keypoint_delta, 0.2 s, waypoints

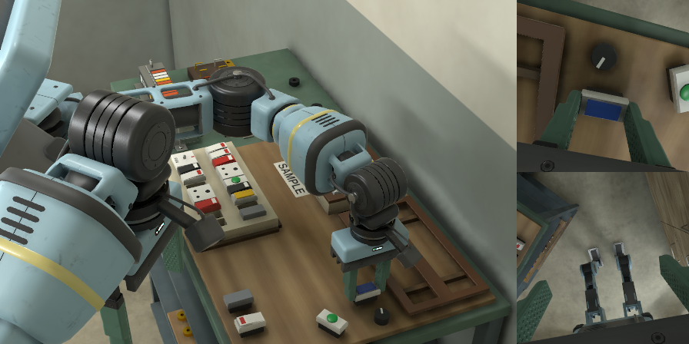R -123 575 540, 0 100 0, -34 0 -94, 110. L 159 886 853, 0 100 0, -93 0 -36, 44. Base. Camera 934, -1 60 80, 100 2 0

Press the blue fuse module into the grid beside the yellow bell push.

R500500500 L492472509509499503490499496 B500500500
